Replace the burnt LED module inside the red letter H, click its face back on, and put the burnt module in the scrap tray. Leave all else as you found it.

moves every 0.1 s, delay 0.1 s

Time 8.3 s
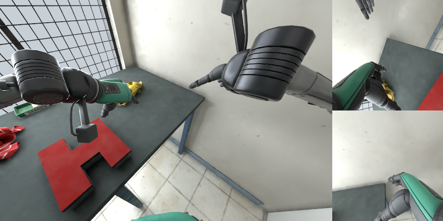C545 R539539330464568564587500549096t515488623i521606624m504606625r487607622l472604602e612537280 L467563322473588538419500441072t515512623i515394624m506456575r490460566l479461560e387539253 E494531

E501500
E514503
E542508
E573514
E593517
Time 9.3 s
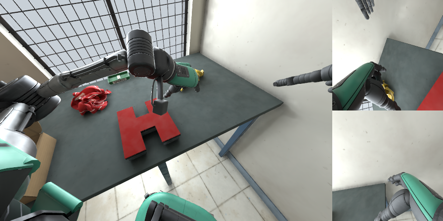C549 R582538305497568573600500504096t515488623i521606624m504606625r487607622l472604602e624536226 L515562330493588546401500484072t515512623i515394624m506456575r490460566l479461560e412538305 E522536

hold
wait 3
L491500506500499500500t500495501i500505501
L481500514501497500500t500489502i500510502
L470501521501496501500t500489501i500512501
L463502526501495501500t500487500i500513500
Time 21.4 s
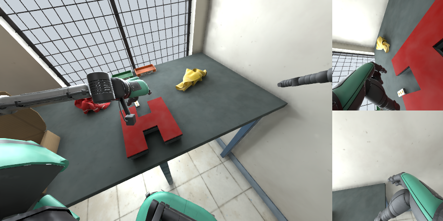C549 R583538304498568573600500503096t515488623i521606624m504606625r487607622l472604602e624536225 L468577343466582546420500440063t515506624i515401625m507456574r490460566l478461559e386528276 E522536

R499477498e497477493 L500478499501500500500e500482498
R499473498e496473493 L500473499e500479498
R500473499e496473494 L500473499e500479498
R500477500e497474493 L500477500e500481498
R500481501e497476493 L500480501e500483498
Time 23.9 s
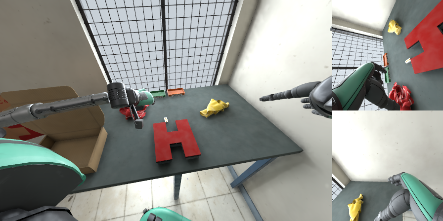C542 R588544316498568573600500502096t515488623i521606624m504606625r487607622l472604602e626538226 L474583355466582546420500440063t515506624i515401625m507456574r490460566l478461559e393539291 E522536

B492496575
B492496572
B492497566
B493497559
B495497551
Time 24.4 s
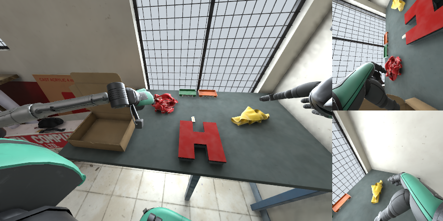C542 R588544316498568573600500502096t515488623i521606624m504606625r487607622l472604602e625538227 L474583355466582546420501440063t515506624i515401625m507456574r490460566l478461559e393539290 E522536

B496498540
B497499527
B498499514
hold
hold
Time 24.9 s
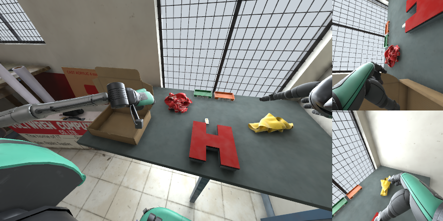C542 R588544316498568573600500502096t515488623i521606624m504606625r487607622l472604602e625538229 L474583355467582546420501440063t515506624i515401625m507456574r490460566l478461559e392539288 E522536

hold
hold
hold
E498501
E481507
E453518
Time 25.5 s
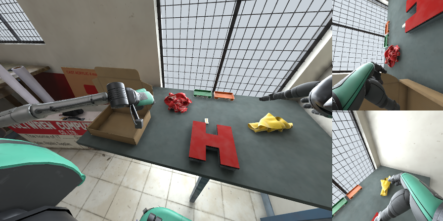C542 R588544317498568573600500503096t515488623i521606624m504606625r487607622l472604602e625538230 L473583355466582546420500440063t515506624i515401625m507456574r490460566l478461559e391539287 E522536

E424529
E410534
E417532
E444522
hold
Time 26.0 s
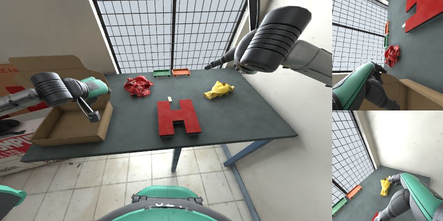C551 R549541344470568567592500540096t515488623i521606624m504606625r487607622l472604602e616535278 L428580336451582530448500414063t515506624i515401625m507456574r490460566l478461559e378536243 E500545

hold
hold
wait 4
Li501499500m499501503r500500501
Lt500502500i503497500m499497521r500504510l501501504
Lt500504499i505495499m498475542r498491538l501502522
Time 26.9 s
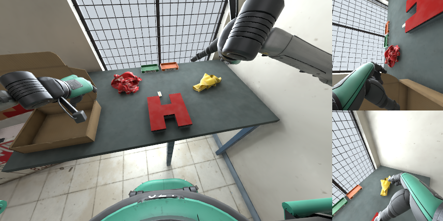C553 R542541347466568565589500546096t515488623i521606624m504606625r487607622l472604602e613535285 L421580332450582527454500411063t515506624i515400625m506456575r490460566l478461559e377536235 E496546

Lt500505499i505495499m498450544r497457553l498480545
Lt500504499m499443528r497439543l493444541
Lm500468509r499448517l491440520
Lm500482501r501474501l496461499
Lm500493499r500486498l500484495
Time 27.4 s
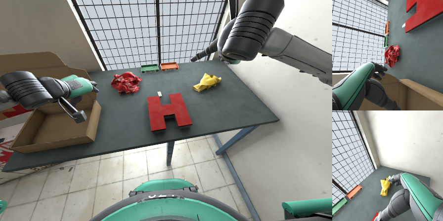C553 R542541347466568565589500546096t515488623i521606624m504606625r487607622l472604602e613535285 L421580332450582527454500411096t515512623i521395624m504401626r487407624l473415609e377536235 E496546

Ll501493497
Ri499500500m500495500r500499500 Ll500496498
Ri497500500m500471496r500482501l500495503 Lm500499500l499496498
Ri495500500m501447477r501452490l503467506
Ri495500500m502448460r502438461l507440489
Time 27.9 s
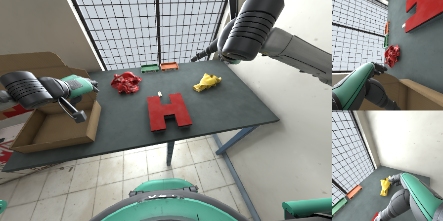C553 R542541347466568565589500546096t515488623i520606624m504596625r487602622l472603603e613535285 L421580332450582527454500411096t515512623i521394624m504394625r487393622l472397603e377536235 E496546

Rm502469456r502457449l507443460
Rr501483462l502471455
Rm500499489r501498481l500495470
Rm500500496l500502489
Rr500500495l501500496
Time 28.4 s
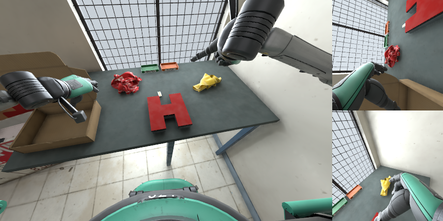C553 R542541347466568565589500546072t515488623i515605624m506544576r490540571l478539564e613535285 L421580332450582527454500411096t515512623i521394624m504393625r487393622l472395602e377536235 E496546

Rm500499499l501500498
hold
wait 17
R499502500499500501500
R498505500497499502500
R497510500495499503500
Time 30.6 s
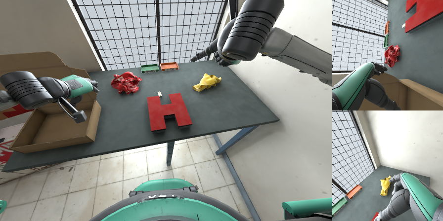C553 R541541347466568565589501546072t515488623i515605624m506543574r490540566l479539560e613535285 L421579332450582527454500411096t515512623i521394624m504393625r487393622l472395602e377536235 E496546

R496515500493499505500
R494519500491498507500
R492523499489498509500
R490527497486499511500
R488530495484499513500
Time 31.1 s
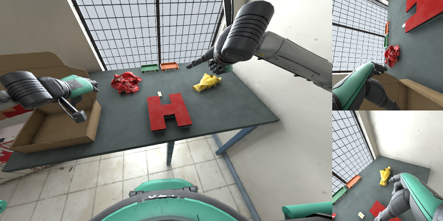C553 R538550347456572553587518547072t515488623i515605624m506543574r490540566l479539560e613538284 L421580332450582527454500411096t515512623i521394624m504393625r487393622l472395602e377536235 E496546

R486532493482499515500
R484533491480500517500
R483533488478501520500
R481532486476503522500
R480529484474506524500
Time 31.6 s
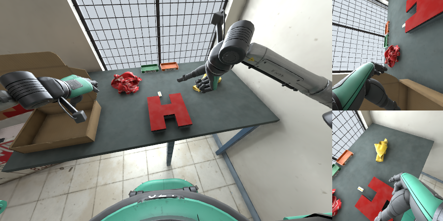C553 R529568341434570528575558534072t515488623i515605624m506543574r490540566l479539560e613545282 L421580332450582527454500411096t515512623i521394624m504393625r487393622l472395602e377536235 E496546

R479525484473508527500
R479520484471510528500
R480513485470512529500e503514488
R479505485470512529500
R479495484471510530500
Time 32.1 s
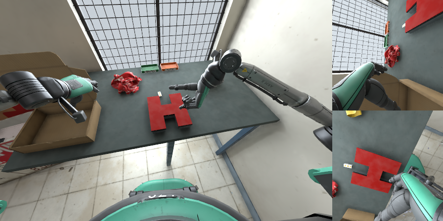C553 R516580332408538512536592483072t515488623i515605624m506543574r490540566l479539560e614555277 L421579332450582527454500411096t515512623i521394624m504393625r487393622l471395602e377536235 E496546

R478486481472507530500e501514487
R479476480474505531500e502512487
R481468482476504531500e501512487
R486464486476505531500e501513486
R492462493476506531500e501512486
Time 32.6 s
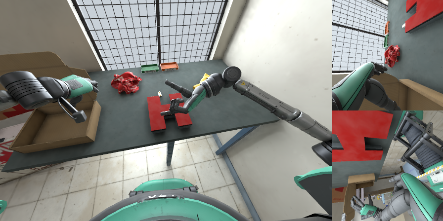C553 R504569323402490518480574436072t515488623i515605624m506543574r490540566l479539560e614562270 L421580332450582527454500411096t515512623i521394624m504393625r487393622l472395602e377536235 E496546

R498463500475508530500e500512485
R504466507473509528500e500512485
R511471514472510527500e500511484
R516478520471512526500e500511483
R519486524470512523500e500510483
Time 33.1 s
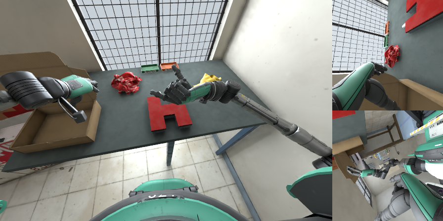C553 R505549326423458548442515420072t515488623i515605624m506543574r490540566l479539560e615568262 L421580332450582527454500411096t515512623i521394624m504393625r487393622l472395602e377536235 E496546

R522496526469512521500e500510483
R524504527468512520500e500509482
R525513528468512517500e500508482
R527522529468513513500e501506482
R530531530469516507500e502505482
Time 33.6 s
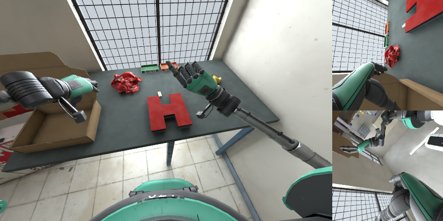C553 R519549342453475584433448447072t515488623i515605624m506543574r490540566l479539560e616572253 L421580332450582527454501411096t515512623i521394624m504393625r487393622l472395602e377536235 E496546

R534538531472519498500e503502483
R536541528476518488500e503500485
R535540520480514481500e503498486
R533537511482510479500e504498488
R530533504484505479500e504498490
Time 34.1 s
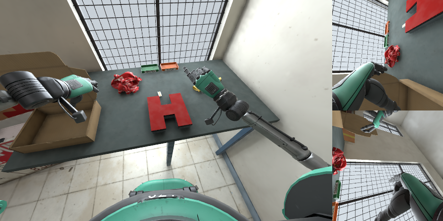C553 R539572358483523596419441499072t515488623i515605624m506543574r490540566l479539560e618572245 L421580332450582527454500411096t515512623i521394624m504393625r487393622l472395602e377536235 E496546

R526530498485501480500e503498491
R520526491486496481500e502498491
R518522487487494483500e502498492
R515519484488493486500e503497493
R512515482490491488500e503496494
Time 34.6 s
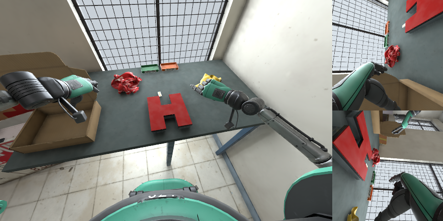C553 R553589355496551586404476510072t515488623i515605624m506543574r490540566l479539560e620570240 L421580332450582527454500411096t515512623i521394624m504393625r487393622l472395602e377536235 E496546

R510511482491490489500e503496495
R508509482492490491500e503497496
R507506483493490493500e503497497
R505504484494490494500e502497497
R504502486496491496500e502497498
